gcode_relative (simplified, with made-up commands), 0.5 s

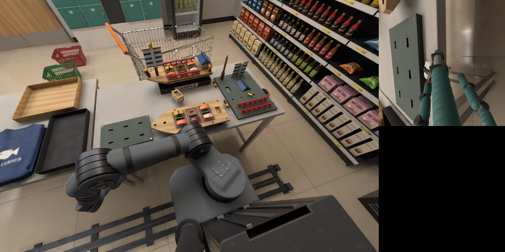R 348 383 -14, 70 -31 -65, -66 -64 -40, 71. Base. Camera 5 148 728, 50 -16 -85, -30 -95 0

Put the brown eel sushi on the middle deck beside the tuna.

G91 G1 X14.8 Y-0.4 Z28.2 A0.0 B0.0 C0.0 S66.4
